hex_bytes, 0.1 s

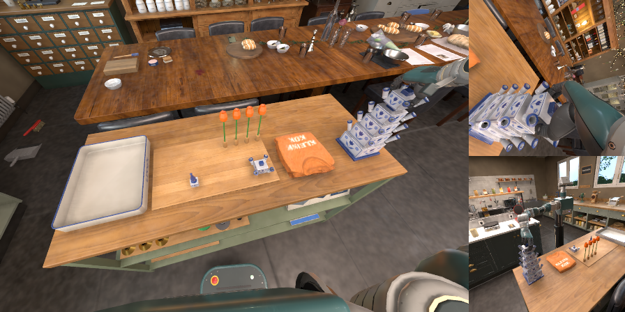R 585 361 512, 33 93 19, -29 -9 95, 54, tips 15 12 124, 24 81 125, 6 81 125, -10 43 56, -22 42 51. Base. Camera 642, 0 81 59, 100 0 0

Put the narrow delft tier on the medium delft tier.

8107F883180080080097D7F575A83280A85A813802847813800800800800800800800800800
